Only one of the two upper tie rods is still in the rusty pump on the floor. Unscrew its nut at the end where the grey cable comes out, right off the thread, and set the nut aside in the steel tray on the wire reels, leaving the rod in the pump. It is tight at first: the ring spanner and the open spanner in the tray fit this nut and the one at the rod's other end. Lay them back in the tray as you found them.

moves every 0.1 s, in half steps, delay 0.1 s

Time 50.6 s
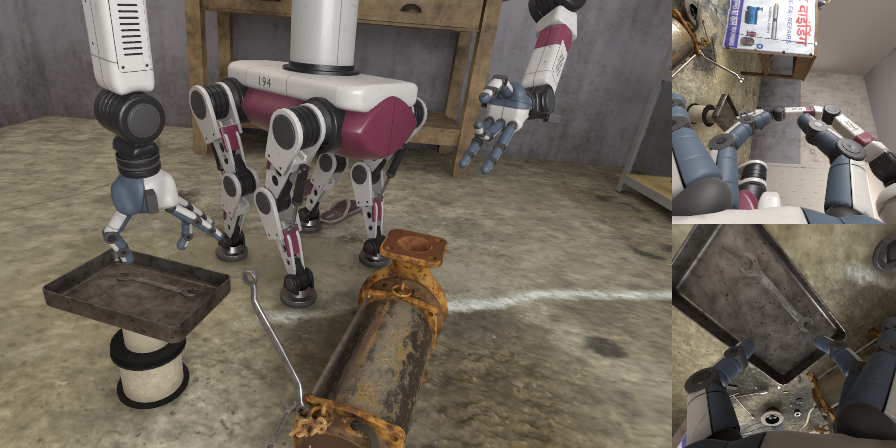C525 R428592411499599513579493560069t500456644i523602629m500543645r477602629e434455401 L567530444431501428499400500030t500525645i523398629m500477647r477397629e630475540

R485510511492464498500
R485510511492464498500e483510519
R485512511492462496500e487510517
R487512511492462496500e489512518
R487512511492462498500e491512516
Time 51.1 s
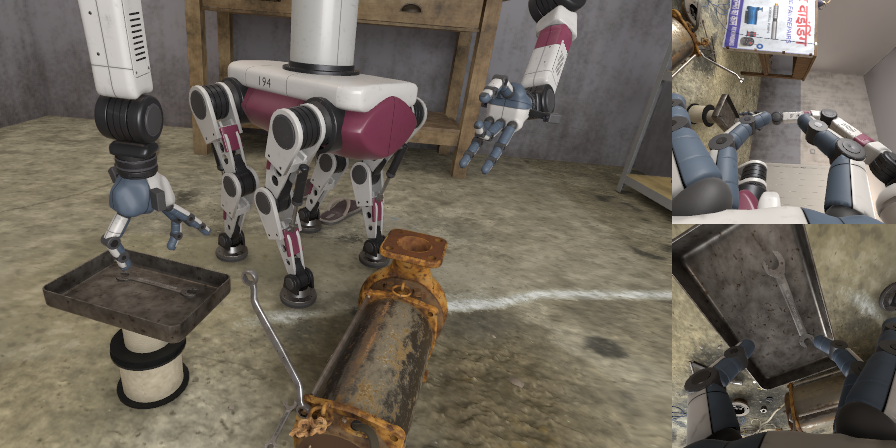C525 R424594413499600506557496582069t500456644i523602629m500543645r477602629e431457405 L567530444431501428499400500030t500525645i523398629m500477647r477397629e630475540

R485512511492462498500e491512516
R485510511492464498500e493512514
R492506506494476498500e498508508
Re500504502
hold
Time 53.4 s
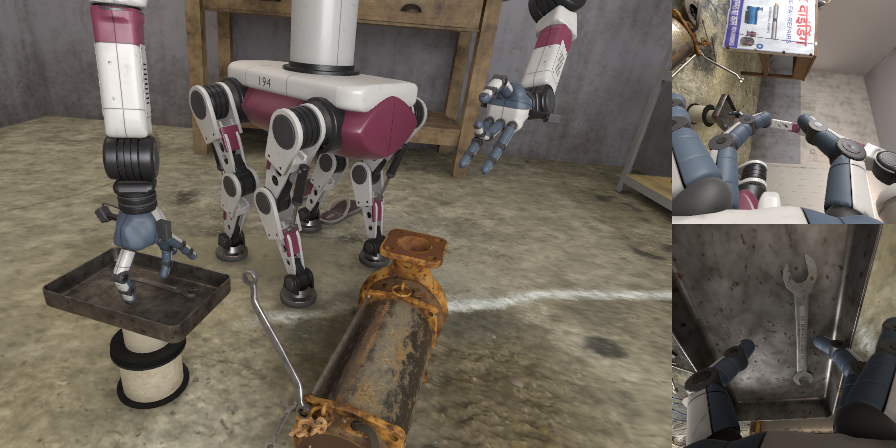C525 R421612415500600500531500595069t500456644i523602629m500543645r477602629e426475427 L566530444431501428499400500030t500525645i523398629m500477647r477397629e630475540

hold
R500502500
R500504500
R500506500
R500506500
R500506500
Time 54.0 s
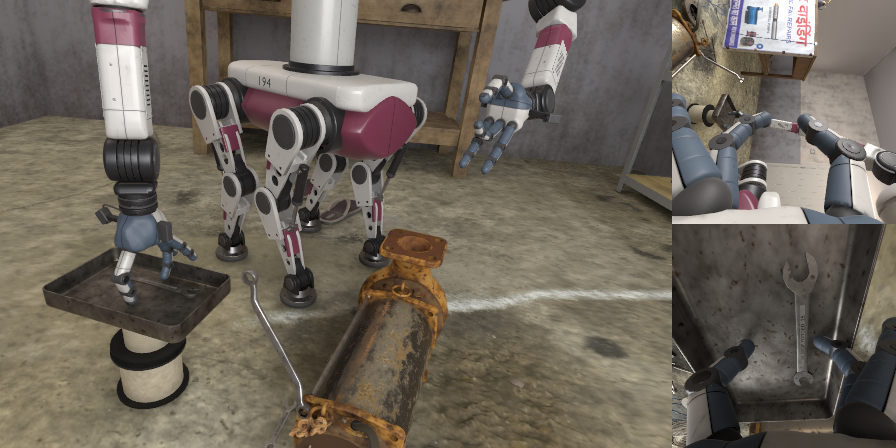C525 R421612415500600500531500595069t500456644i523602629m500543645r477602629e426476428 L567530444431501428499400500030t500525645i523398629m500477647r477397629e630475540

R500500500
hold
hold
hold
hold
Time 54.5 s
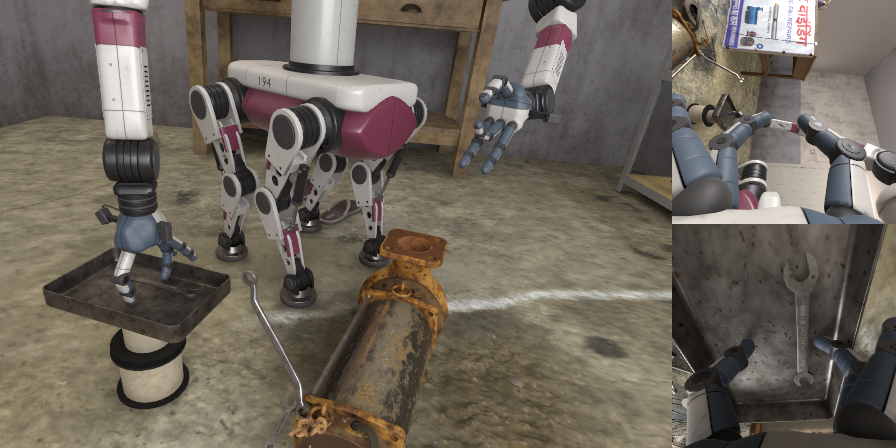C525 R421612415500600500531500595069t500456644i523602629m500543645r477602629e426476428 L567530444431501428499400500030t500525645i523398629m500477647r477397629e630475540

hold
R498498498
R496498496
R494498490
R495500486
R493500484
R493500482
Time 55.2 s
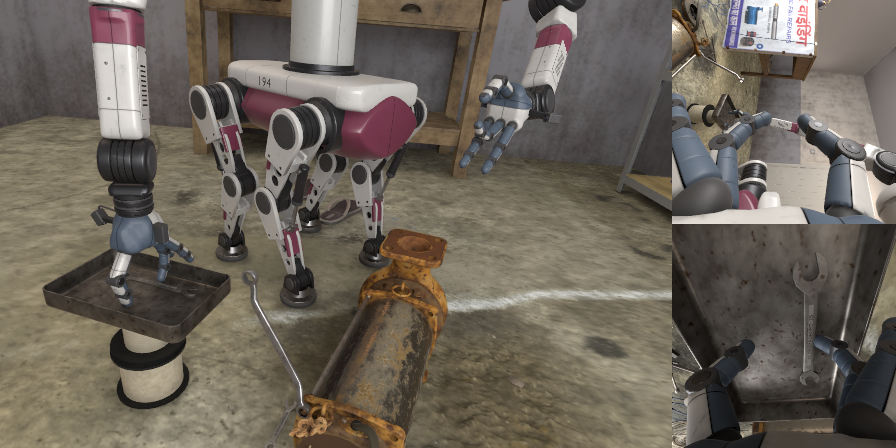C525 R420612413500600500531500595069t500456644i523602629m500543645r477602629e426476429 L567530444431501428499400500030t500525645i523398629m500477647r477397629e630475540

R495500482
R495500486
hold
R498500496
hold
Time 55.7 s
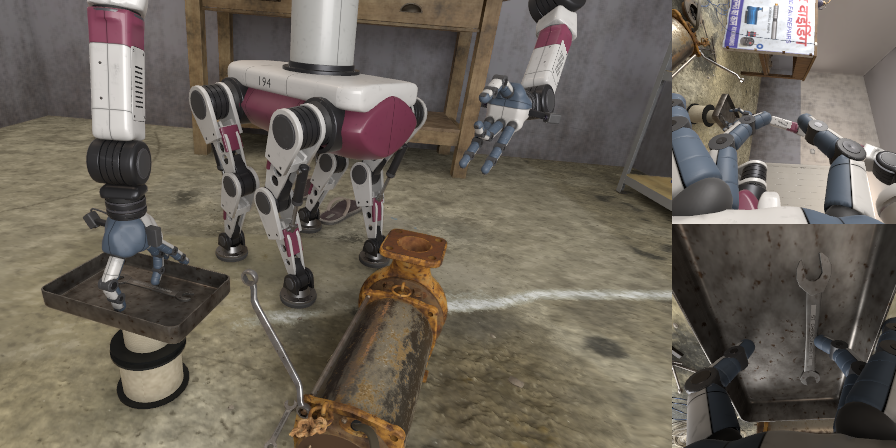C525 R419612410500600500531500595069t500456644i523603629m500543645r477603629e426477430 L567530444431501428499400500030t500525645i523398629m500477647r477397629e630475540

hold
hold
R505500516t500502496m500496494
R510500533t500507491m500488485
R512498537t500511486m500489487
R509498528t500510488m500490491
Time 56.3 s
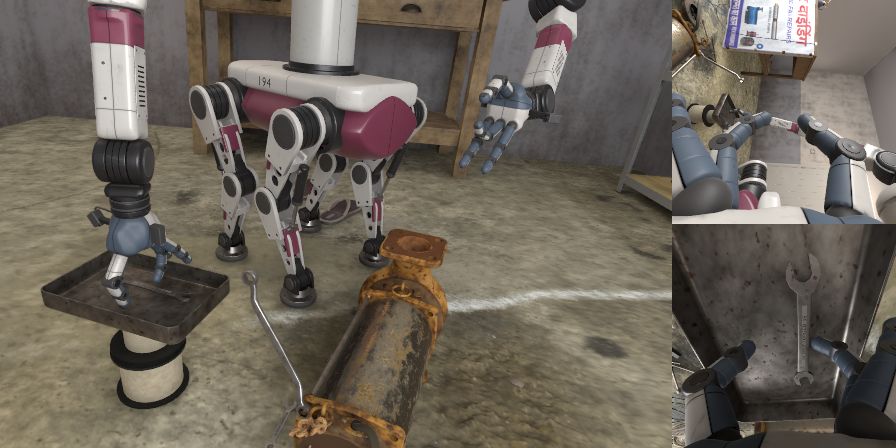C525 R420612413500600500531500595060t500459641i523603629m500537639r477603629e426476429 L567530444431501428499400500030t500525645i523398629m500477647r477397629e630475540

R505498516t500507492m500490497
Rt500504497m500494499
R500500502t500503500m500495500
Rt500505501m500495500
Rt500505501m500499500
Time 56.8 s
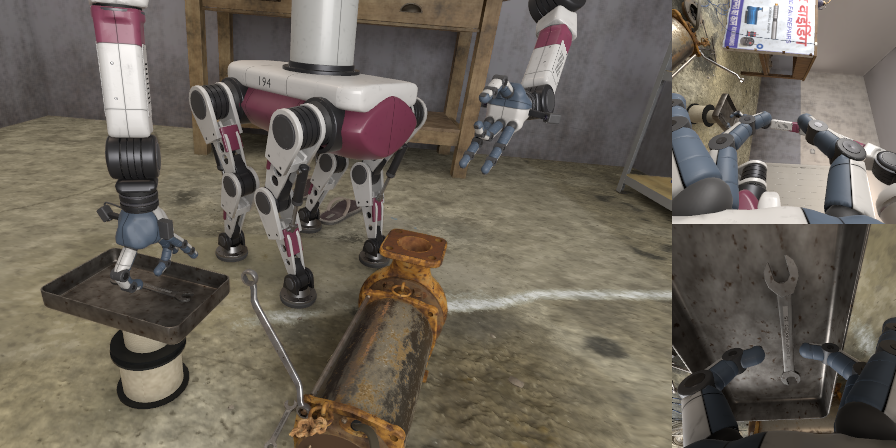C525 R421612416500600500531500595035t500471628i523603629m500524630r477603629e426474426 L567530444431501428499400500030t500525645i523398629m500477647r477397629e630475540

Rt500508499i500498502m500493497r500498502
Rt500503500i500500501m500499500r500500501
Rt500499500m500498500
Rt500505498i500497503m500490496r500497503
R500508496t500504501i500500499m500498501r500500499
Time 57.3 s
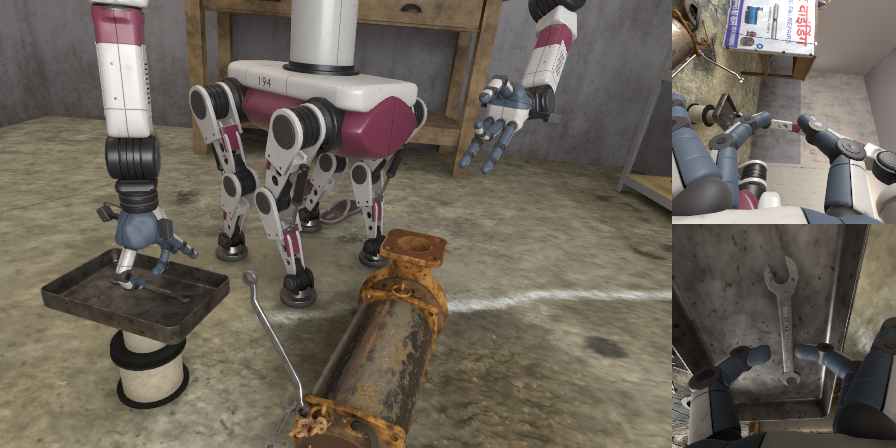C525 R421612416500600500531500595025t500476628i523602630m500519630r477602630e426475426 L567530444431501428499400500030t500525645i523398629m500477647r477397629e630475540

R498514494500504500500t500504501
R496510496t500503499i500501499m500496499r500501499
R498504498t500508496i500499501m500486493r500499501
Rt500501500i500504496m500502501r500504496
Ri500504496r500504496
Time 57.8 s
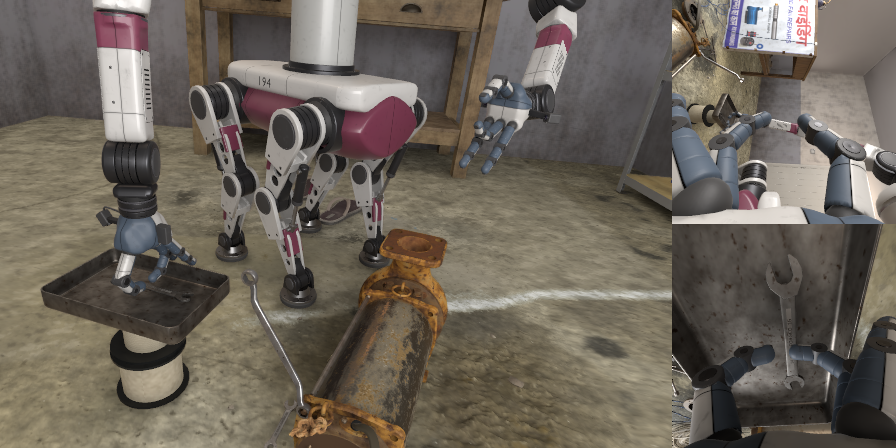C525 R421613416500600500532500595010t500482627i523598633m500510627r477598633e426477430 L567530444431501428499400500030t500525645i523398629m500477647r477397629e630475540

hold
Ri500502498r500502498
hold
hold
Ri500505496r500505496
hold
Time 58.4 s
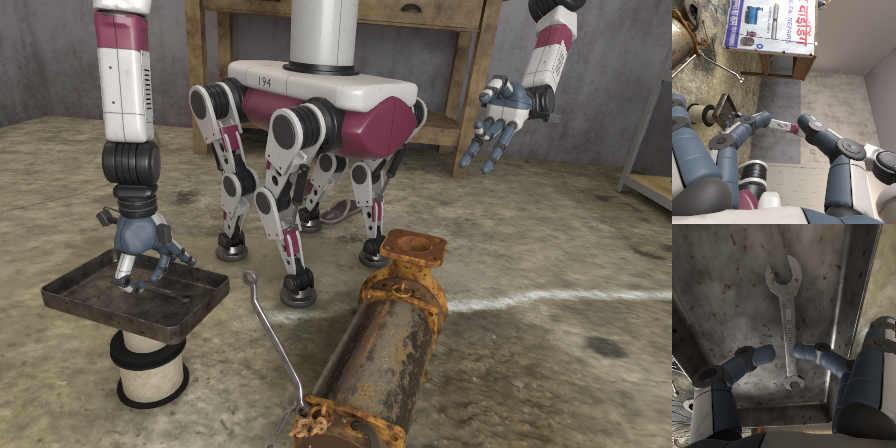C525 R421614416500600500532500595017t500482629i523598633m500517631r477598633e426477430 L567530444431501428499400500030t500525645i523398629m500477647r477397629e630475540

Ri500504496r500504496
Ri500503497r500503497
Ri500503497r500503497
R500500502
R500502504
R502502504
R502504506i500504496r500504496
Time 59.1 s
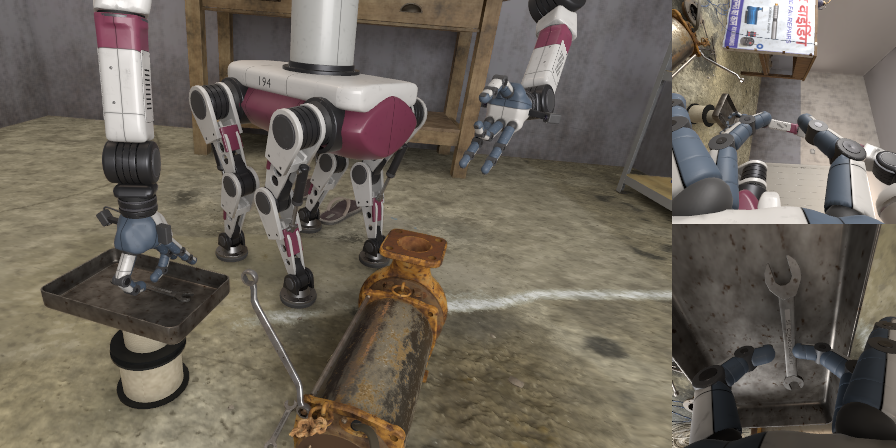C525 R421614416500600500532500595018t500481629i523600631m500517631r477600631e427477430 L567530444431501428499400500030t500525645i523398629m500477647r477397629e630475540

R502504504
R500506502
R500506500
R500506502
R500506500
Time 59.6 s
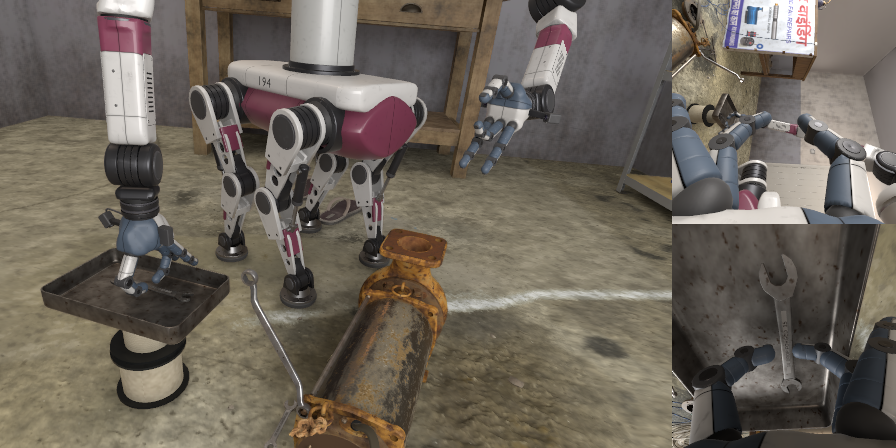C525 R421615417500600500532500595018t500481629i523600631m500517631r477600631e427479432 L567530444431501428499400500030t500525645i523398629m500477647r477397629e630475540

R500508500
R500508500
R500506502
R500506500
R500500500
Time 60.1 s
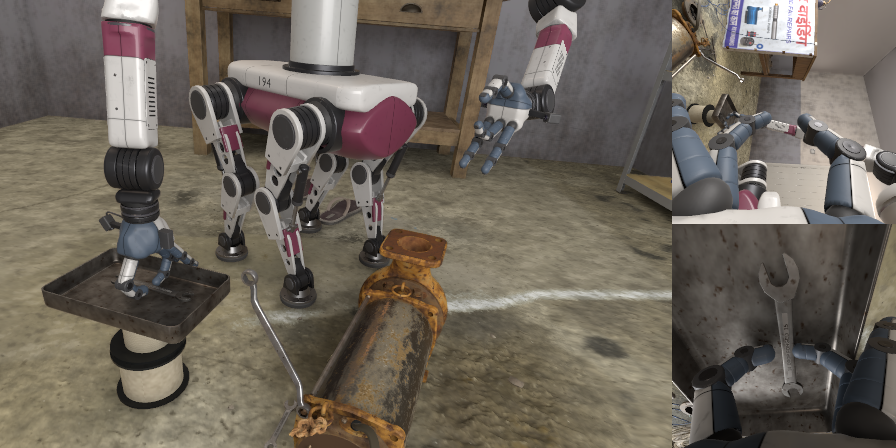C525 R421616417500600500532500595017t500481629i523600631m500517630r477600631e428481434 L567530444431501428499400500030t500525645i523398629m500477647r477397629e630475540

hold
hold
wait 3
Ri500502498r500502498
Rt500502499i500501499m500496498r500501499
Rt500504498i500498502m500494497r500498502
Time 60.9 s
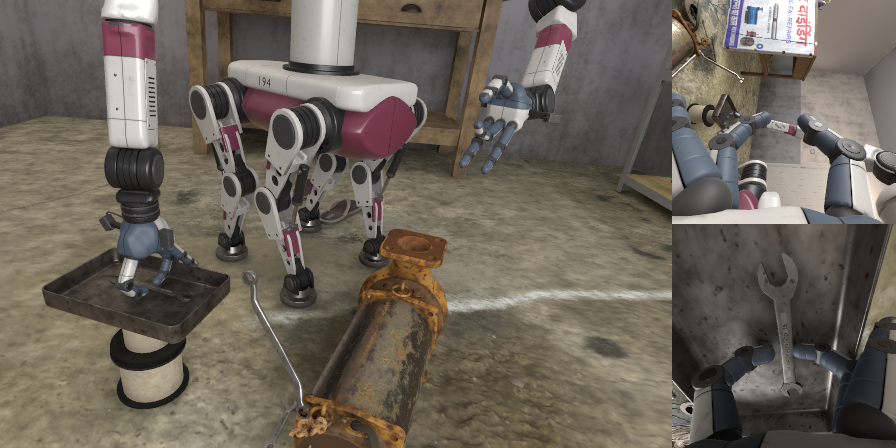C525 R421616417500600500532500595017t500481629i523600632m500517630r477600632e428481433 L567530444431501428499400500030t500525645i523398629m500477647r477397629e630475540

R500502500i500495504r500495504
Rt500503499i500494505m500496499r500494505
Rt500502500i500494505r500494505
Rt500502500i500494504m500498500r500494504
Rt500499502i500511491m500504503r500504496
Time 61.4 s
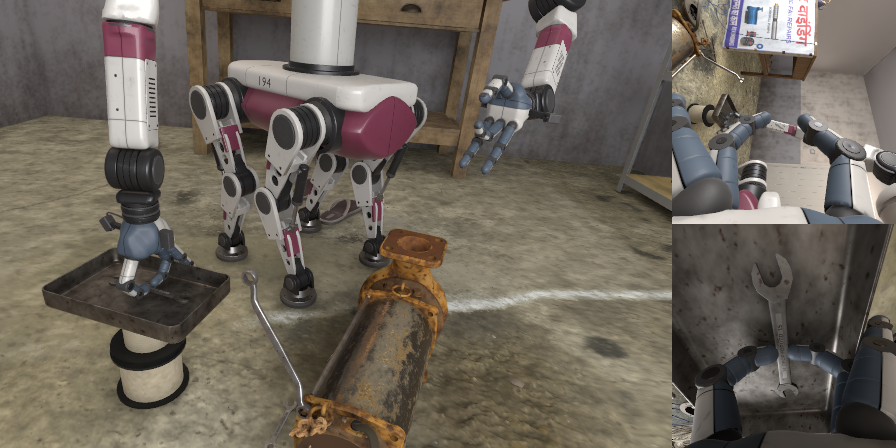C525 R421616417500600500532500595008t500485628i523591638m500511628r477592638e428481434 L567530444431501428499400500030t500525645i523398629m500477647r477397629e630475540

Ri500516486m500505503r500508493
Ri500513489m500506503r500510492
Ri500504496r500510492
Rt500501500m500502501r500509491
Rt500505500m500496500r500505495
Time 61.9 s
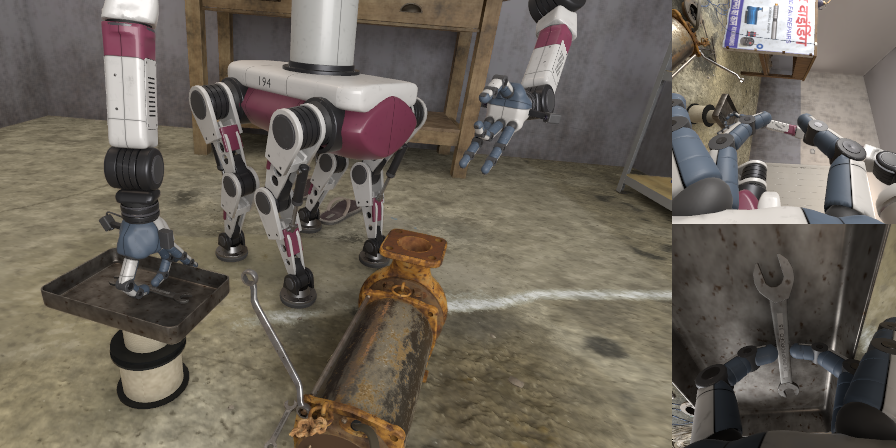C525 R421616417500600500532500595012t500485629i523601630m500514631r477600632e428481433 L567530444431501428499400500030t500525645i523398629m500477647r477397629e630475540

Rm500495500r500502498
hold
Rt500499500m500499500r500499501
R500502500t500501498i500502498m500496497r500496503
Rt500502498i500499501m500495497r500494505
Ri500498502r500494505
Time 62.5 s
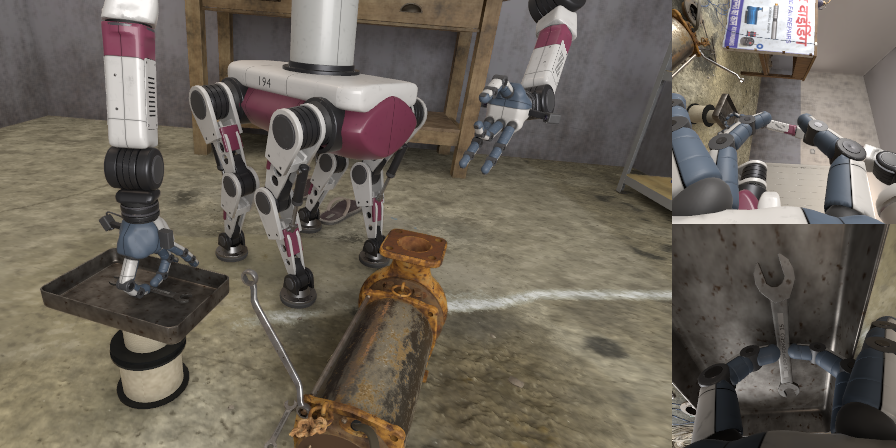C525 R421616417500600500532500595007t500487628i523597634m500512630r477600631e428481434 L567530444431501428499400500030t500525645i523398629m500477647r477397629e630475540

Ri500498502r500494504
Ri500497502r500494505
Rr500494504
Rr500495504
R500500500i500501499r500493504
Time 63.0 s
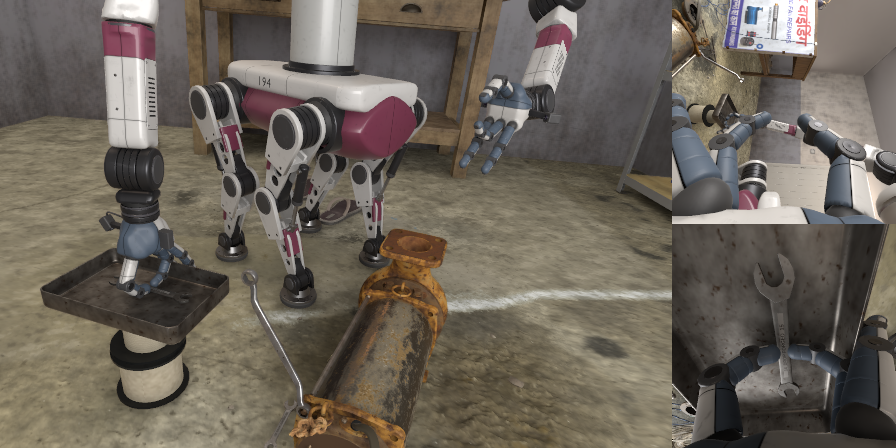C525 R421616417500600500532500595007t500487628i523592638m500511630r477592637e428481434 L567530444431501428499400500030t500525645i523398629m500477647r477397629e630475540

R500492498
R500484498t500503498i500500499m500495498r500493504
R500480498t500504498i500499500r500494503
R502480502
R502480500r500495503
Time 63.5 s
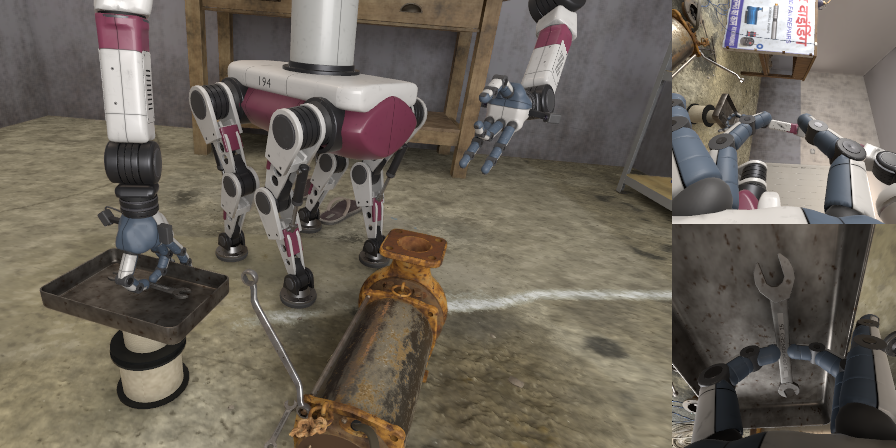C525 R421613417500600500532500595007t500487628i523586642m500511630r477583642e427477430 L567530444431501428499400500030t500525645i523398629m500477647r477397629e630475540

R500480500
hold
hold
R500500502502500500500
hold
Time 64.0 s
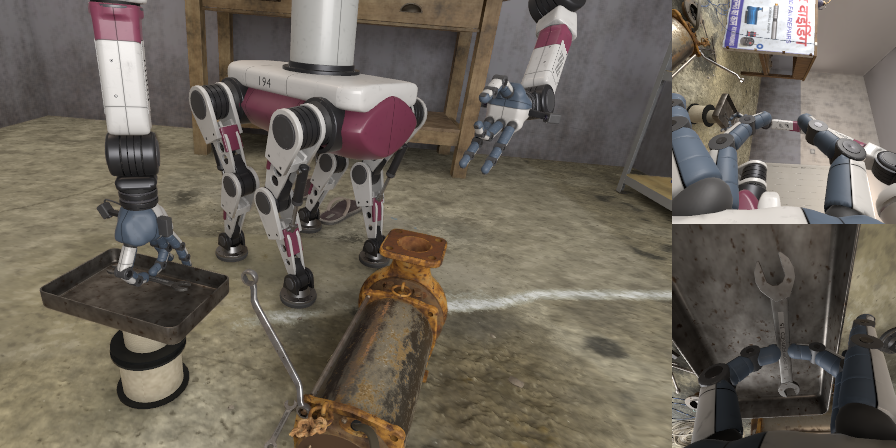C525 R421610417500600500532500595006t500487628i523585643m500512631r477579645e426473424 L567530444431501428499400500030t500525645i523398629m500477647r477397629e630475540

hold
R502498500 L502500500m500501500
R506488500e516486465 L508496506504506496500t500497499m500504499
R504474498e525474441 L516490511508510494500t500487496i500503503m500520493r500503503
R498464498e523466439 L521488513510512492500t500498499i500499500m500503499r500500501
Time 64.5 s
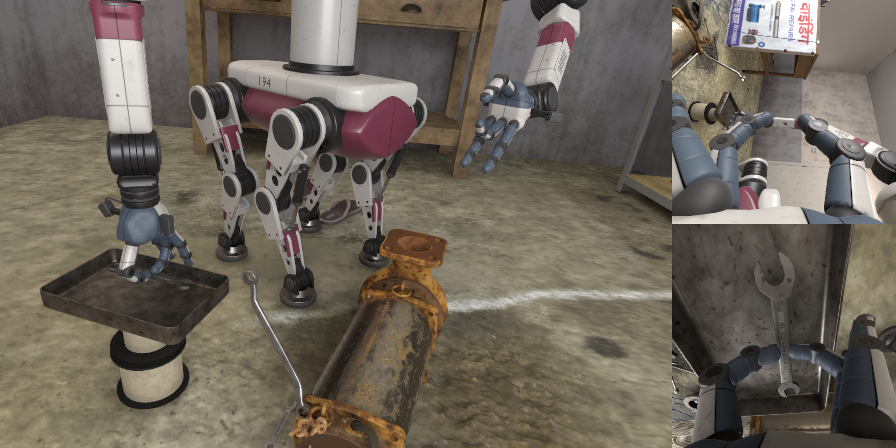C525 R422609417500600500532500595006t500487628i523584643m500512631r477579645e427472422 L568529445429503429498400498026t500524644i523398629m500480646r477397629e631474540

R506458502502504500500 L523486517512514491500t500487496i500503503m500517493r500503503
R528442505502512500500 L529482519517518489500t500502502i500499499m500492503r500499499
R550432508504520502500 L537480524521522487500
R563438513508528502500 L539478526521524487500
R577452516510534502500e551462442 L537478526521524487500m500495502
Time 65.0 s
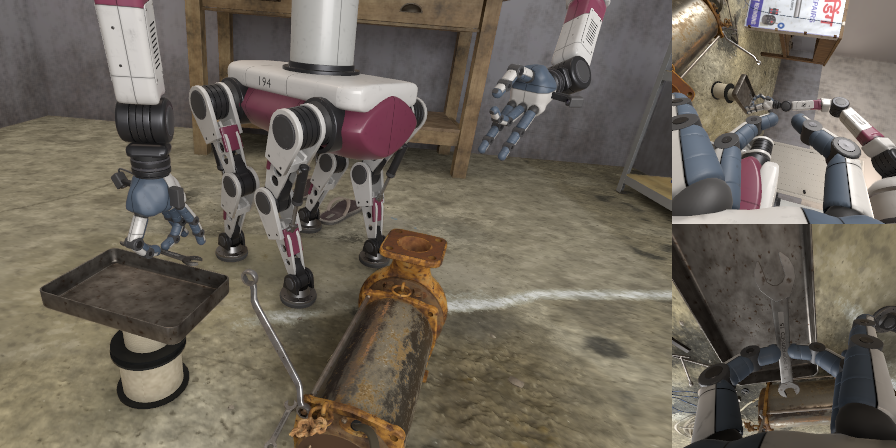C525 R429595418500600502542499591006t500487628i523584643m500512631r477579645e434460404 L575525451421520442487402484017t500519644i523399631m500484645r477399631e640458536

R583458514508536502500e563470445 L533482522519520487500
R586458512508536502500e564472451 L525488515514516491500
R584458512508536502500e558472459 L512492509
R586460512508536502500e552472466 L504498502502504498500
R588460512508536502500e547474472
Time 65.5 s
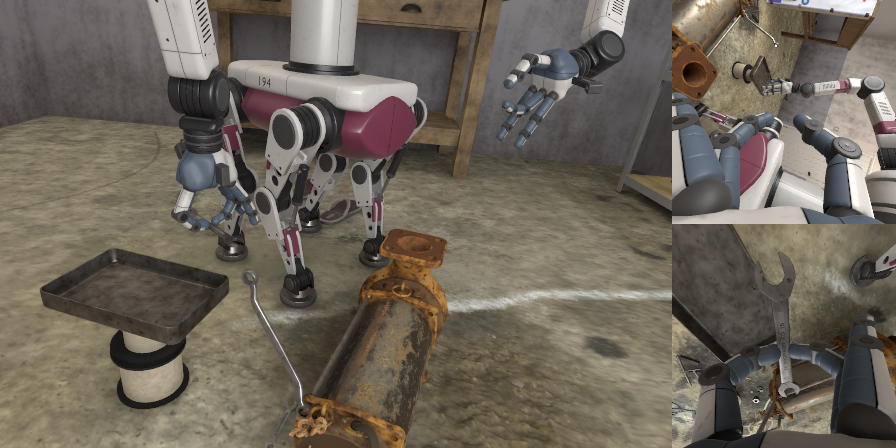C525 R453582422500600509572494569006t500487628i523584643m500512631r477579645e450449389 L581522455416532456477406475022t500520645i523399631m500481647r477399631e645443530

R588460512508536502500e545472474
R586460512508534502500
R588460512508534500500t500503499i500504497m500494497r500499500 L500500500
R587460514508536500500
R585460514508536502500
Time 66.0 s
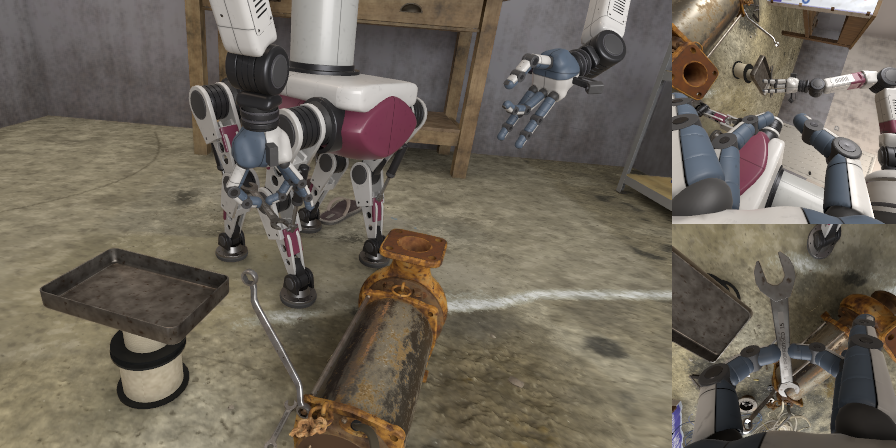C525 R476571425502599516590491542006t500487629i523584643m500511631r477578645e462442384 L581522455416532457476406476022t500520645i523399631m500481647r477399631e645442530

R588460512508536502500e537478488
R586460512508536500500
R585460514508536500500
R585460514508536502500
R585458514508536502500
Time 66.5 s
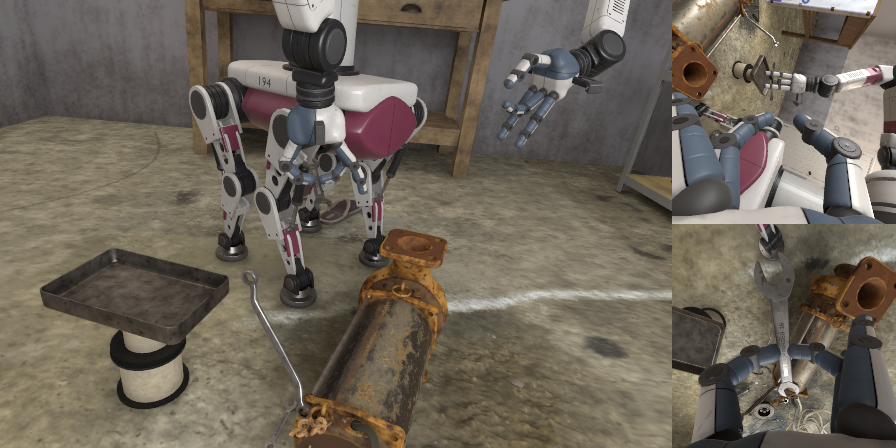C525 R497562428506598521599491513006t500487629i523584643m500511631r477578645e469438381 L581522455416532456476406476022t500520645i523399631m500481647r477399631e645442530

R585458514508534500500e526486495
R585460514508534500500
R586460512508536502500
R588458512508536500500
R585458514506536500500
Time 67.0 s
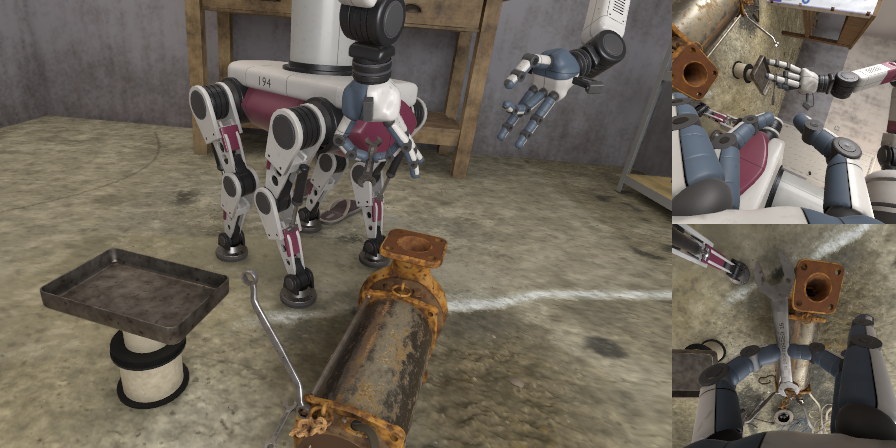C525 R522550432512596525597494476006t500487629i523584643m500511631r477578645e480433379 L581522455416532456476406476022t500520645i523399631m500481647r477399631e645442530

R585460514506536500500e526500499
R585460514508536502500e528500501
R585460514508536502500
R583458514508534500500
R577462514506532500500
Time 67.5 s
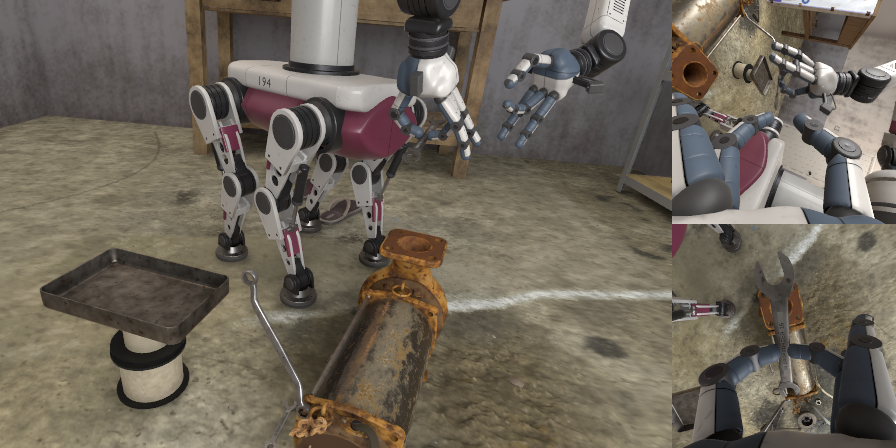C525 R543540435518595525586498448006t500487629i523584643m500511631r477578645e487433379 L581522455416532456476406476022t500520645i523399631m500481647r477399631e645442530

R570468509506530500500
R556474509504524500500
R538482506504516500500
R520490503502508498500
hold
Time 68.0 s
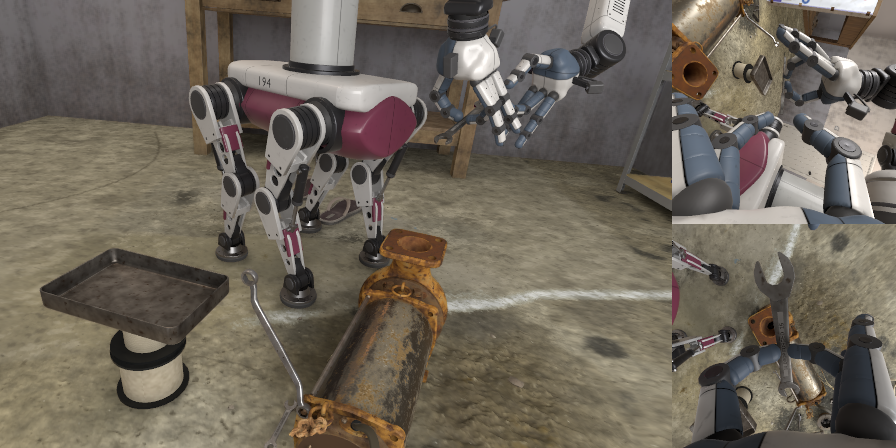C525 R558533437523594525572501431006t500487629i523584643m500511631r477578645e495432380 L581522455416532457476406476022t500520645i523399631m500481647r477399631e645442530

hold
L486508491500500502500
L473514483
L467516480500502502500
L467516482
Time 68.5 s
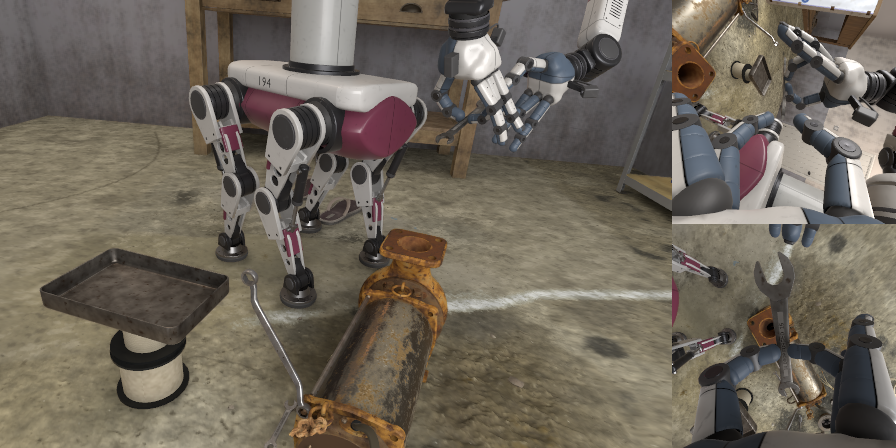C525 R557533437523594525572500431006t500487629i523584643m500511631r477578645e495432380 L578524453416531457477406476022t500520645i523399631m500481647r477399631e644445528

L465516480500500502500
L467514480
L471510485
L476508489
L486506493
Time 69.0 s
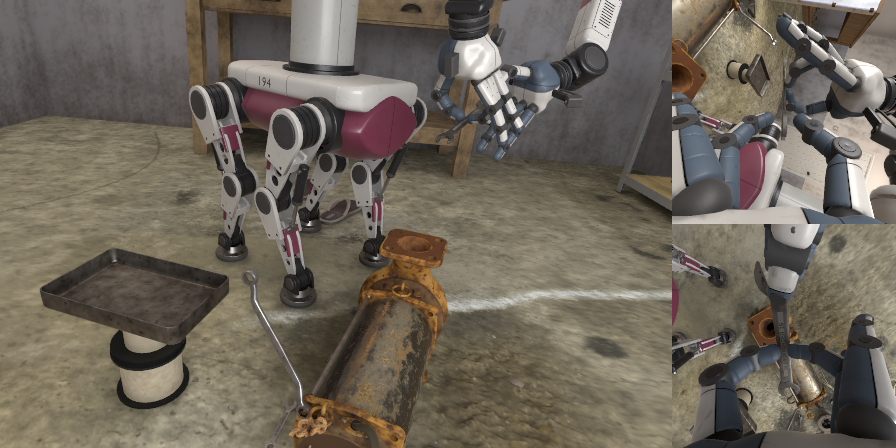C525 R557533437524594525572500431006t500487629i523584643m500511631r477578645e495432380 L569527448415530457478405476022t500520645i523399631m500481647r477399631e640450522

L496502498
hold
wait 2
Lt500495500m500505500
hold
Lm500505500
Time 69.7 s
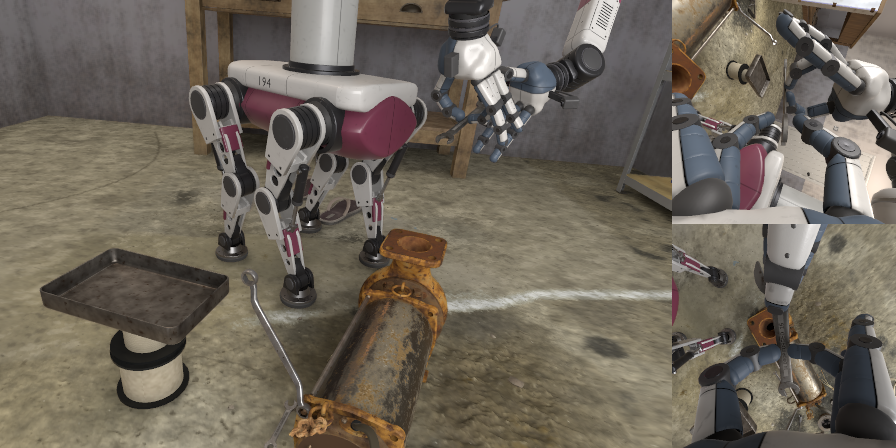C525 R557533437524594525572500431006t500487629i523584643m500511631r477578645e495432380 L568528448415531457478405476018t500518645i523399631m500483647r477399631e639451522

Lt500495500m500505500
Lt500495500m500505500
Lt500495500m500505500
Lt500495500m500505500
Lt500495500m500505500
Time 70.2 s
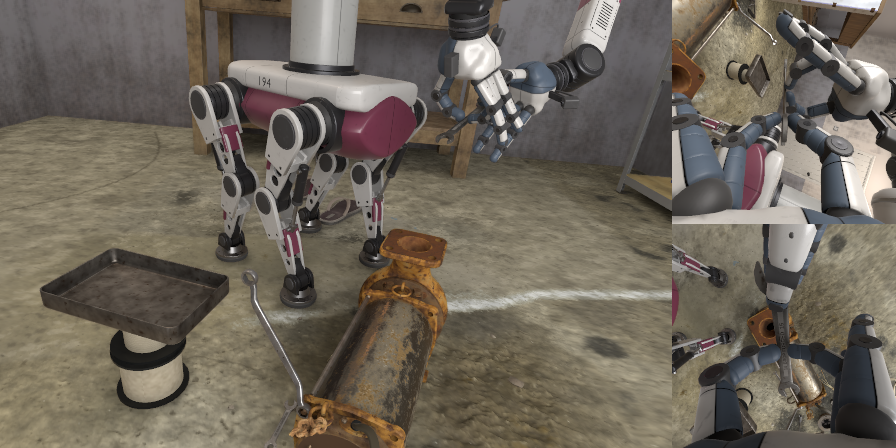C525 R557533437524594525572500431006t500487629i523584643m500511631r477578645e495432380 L568527448415531457478405476004t500512645i523399631m500490647r477399631e639451522

Lt500499500m500502499
Lt500489494i500500499m500519490r500500499
Lt500478487i500503502m500535477r500503502
Lt500470480i500505504m500543466r500506504
Li500505504r500505504
Li500504503r500504503
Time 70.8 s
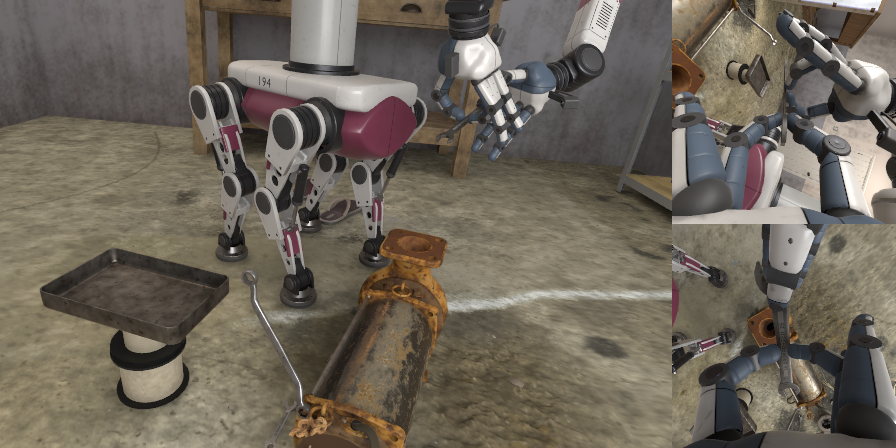C525 R558533437524594525572500431006t500487629i523584643m500511631r477578645e495432380 L568528448415531457478405476000t500509644i523406637m500493646r477407637e639451522

Lt500472482i500503502
Lr500501501
hold
Rt500503498i500504497m500496498
Rt500501499i500502499m500499499
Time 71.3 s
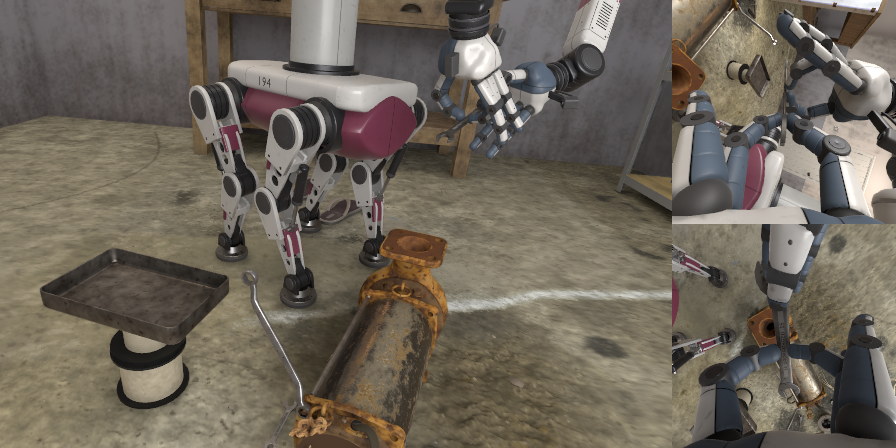C525 R558533437524594525572500431006t500487629i523583643m500511631r477578645e495432380 L568528448415531457478405476000t500508644i523413641m500493646r477410640e639451521

Rt500499500i500501500m500501500 Li500498499r500501500
Rt500497500m500502500
Rt500496500m500504500 Lr500502501
Rt500495500m500505500 Lr500505503
Rt500493500i500509494m500507500r500512494
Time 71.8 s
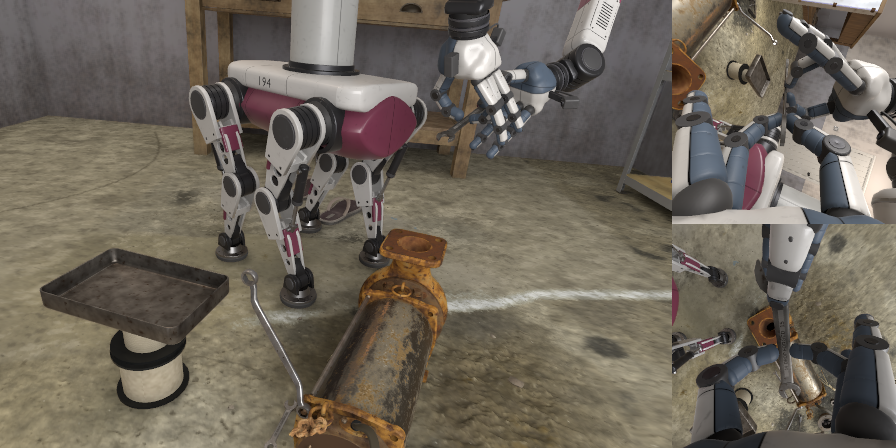C525 R557533437524594525572500431012t500485629i523584643m500514631r477578645e495432380 L568528448415531457478405476000t500508644i523411640m500493646r477412640e639451522

Ri500513491m500505500r500517491
Ri500512491r500516490
Ri500511492r500511492
Ri500507494r500508493
Ri500505496r500507494
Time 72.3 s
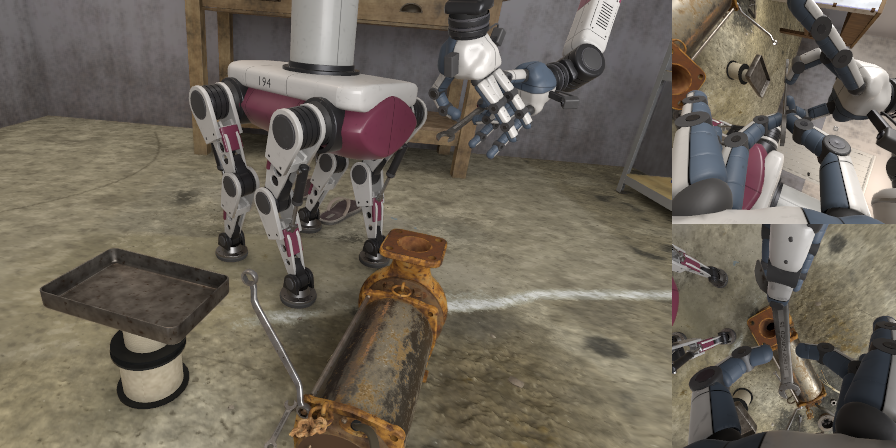C525 R557533437524594525572500431023t500479629i523598633m500520631r477596634e495432380 L568528448415531457478405476000t500508644i523411640m500493646r477417643e639451522

hold
Ri500501499
hold
Ri500501499
Ri500503497
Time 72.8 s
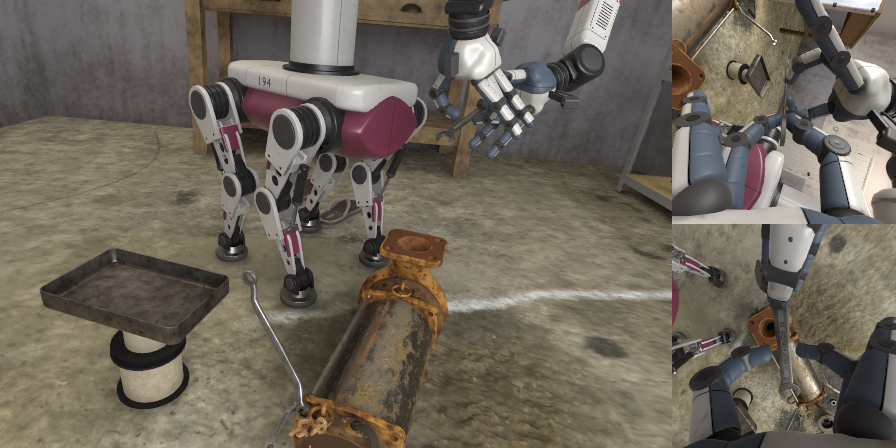C525 R557533437524594525572500431024t500478629i523601631m500520631r477602629e495432380 L568528448415531457478405476000t500508644i523411640m500493646r477417643e639451522

hold
R498490498
R494474494e484484495
R490462490e476476493
R489456487e476470495
R490460490e478470495
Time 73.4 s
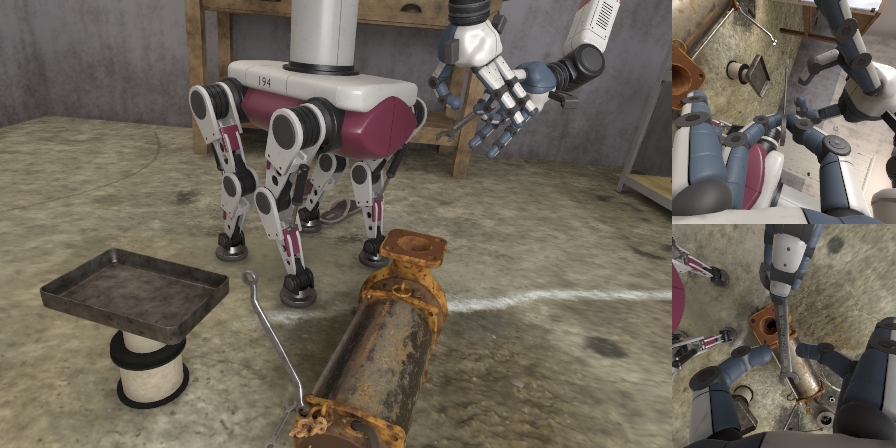C525 R556526435524594525572500431024t500478629i523601631m500520631r477602629e491427379 L568528448415531457478405476000t500508644i523411640m500493646r477417643e639451522

R492468494e484476497
R494480496e490488500
hold
hold
hold
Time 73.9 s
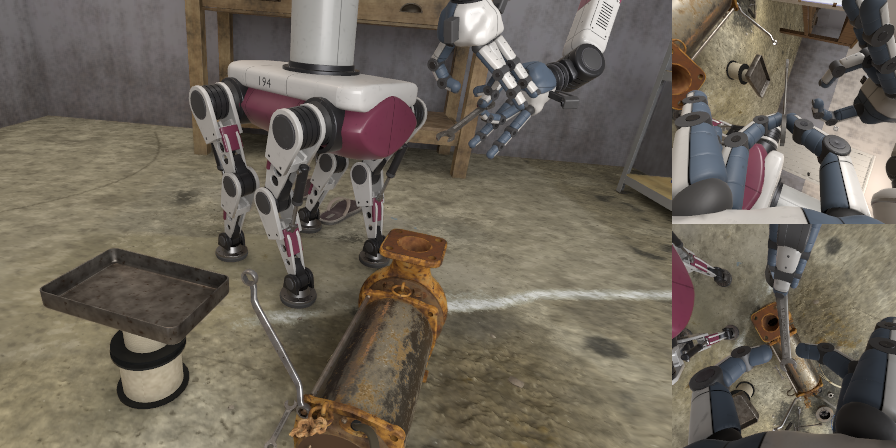C525 R555521434524594525572500431024t500478629i523601631m500520631r477602629e488424379 L568528448415531457478405476000t500508644i523411640m500493646r477417643e639451522

R483498479
R462496458
R443492439
R433490429
R426490422e389486515
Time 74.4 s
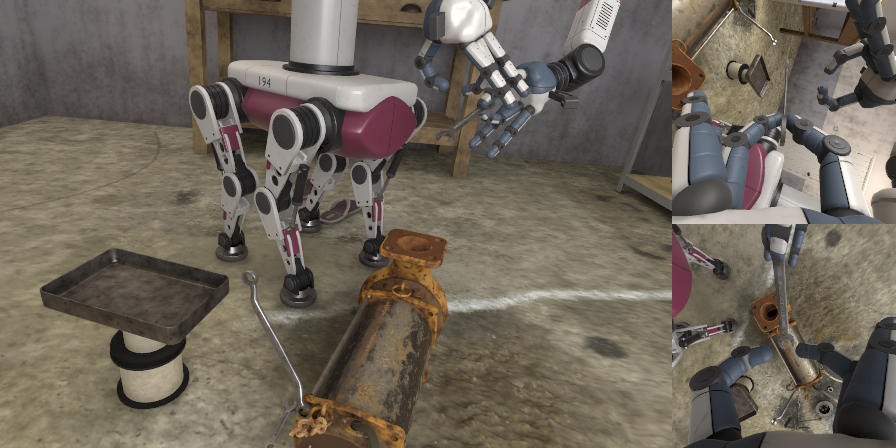C525 R546520425524594525572500431024t500478629i523601631m500520631r477602629e477421378 L568528448415531457478405476000t500508644i523411640m500493646r477417643e639451522

R424492420500500502500e389490521
R431492427e403498525
R445494437
R458496454
R469496469
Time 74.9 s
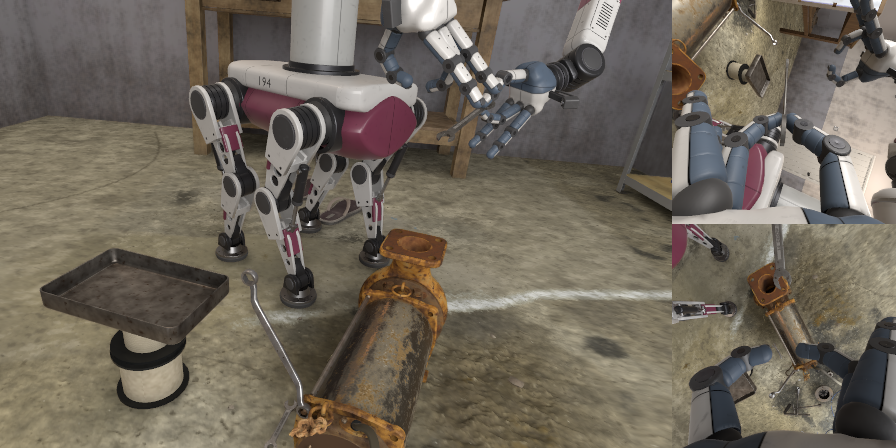C525 R527518406524594525572500431024t500478629i523601631m500520631r477602629e448419385 L568527448415531457478405476000t500508644i523411640m500493646r477417643e639451522

R485498483
hold
R500500498
hold
hold
Rt500498502m500502502
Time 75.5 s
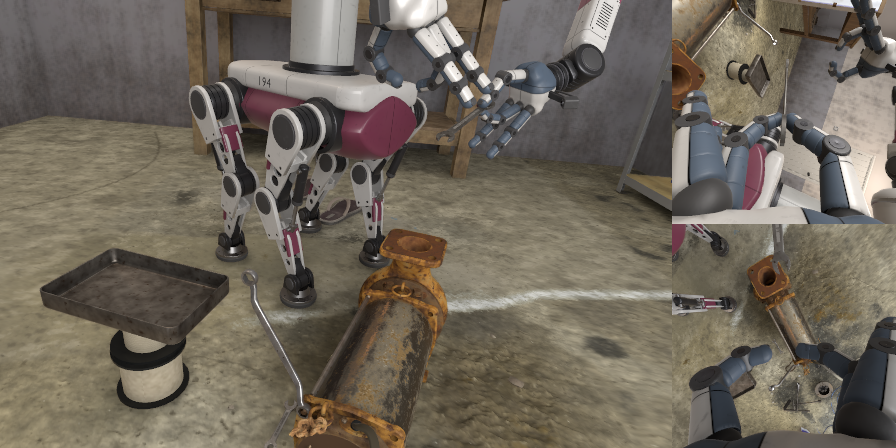C525 R525518403523594525572501431024t500478629i523601631m500520631r477602629e445419386 L568528448415531457478405476000t500508644i523411640m500493646r477417643e639451522

Rt500487512m500513511
Rt500470518m500533517
Rt500457514m500541513
Rt500459505m500535505
Rt500475500m500524499
Rt500486497
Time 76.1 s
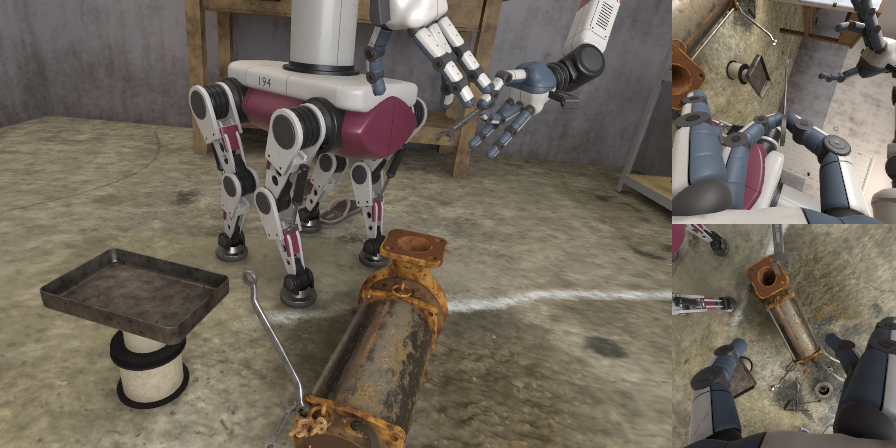C525 R525518403523594525572501431114t500433647i523601631m500565648r477602629e445419386 L568528448415531457478405476000t500508644i523411640m500493646r477417643e639451522

hold
hold
hold
R496506498498502502500
R490514492496506504500
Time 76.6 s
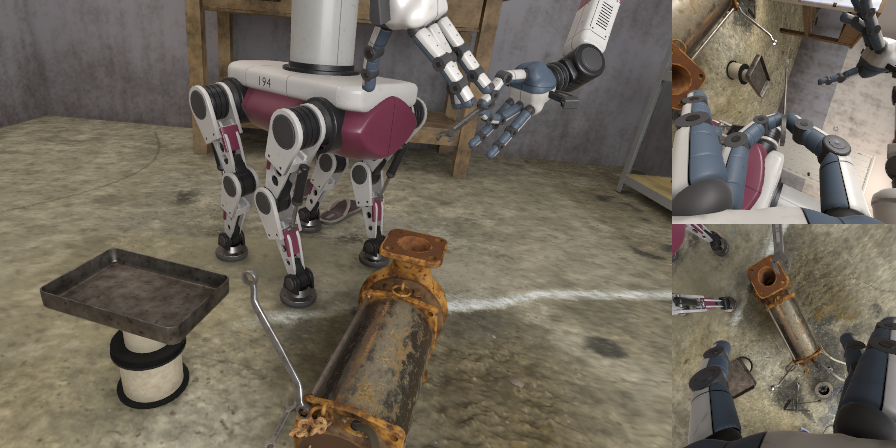C525 R525518403523594525572501431126t500425645i523601631m500574647r477602629e445419386 L568528448415531457478405476000t500508644i523411640m500493646r477417643e639451522

R485524485494510508500
R479532481492516510500e500512500
R473540477489520512500e496518502
R465548470487524513500e496520502
R460554464483528513500e498520502
